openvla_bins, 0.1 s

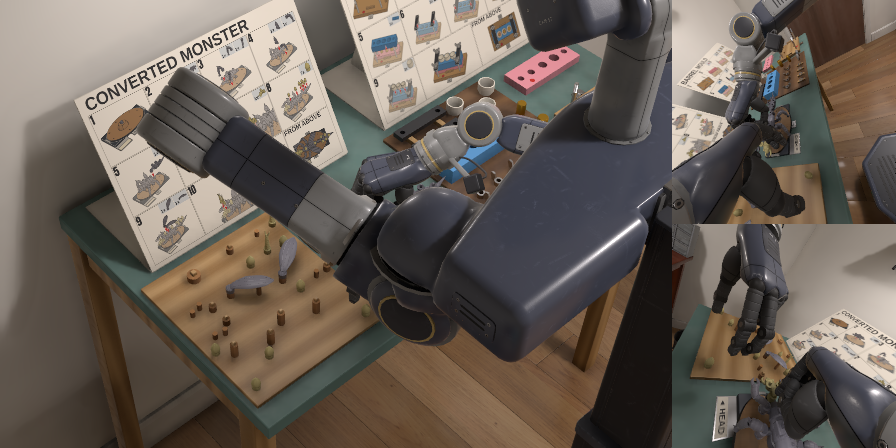R 49 -1 1734, -33 73 60, -92 -11 -37, 0, tips 21 44 80, 18 47 124, 6 43 74, -10 40 66, -22 39 59. L 46 73 1623, -1 69 72, -42 65 -63, 78, tips 15 -2 124, 24 -94 125, 6 -97 125, -10 -40 66, -22 -40 59. Base. Camera 1345, 1 -68 -73

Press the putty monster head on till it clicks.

128 130 130 128 128 128 0 128 128 128 128 128 128 128 128 128 128 128 128 128 128 128 128 128 128 128 128 128 153 128 124 128 128 132 128 128 132 128 128 128 128 128 128 128 128 128 128
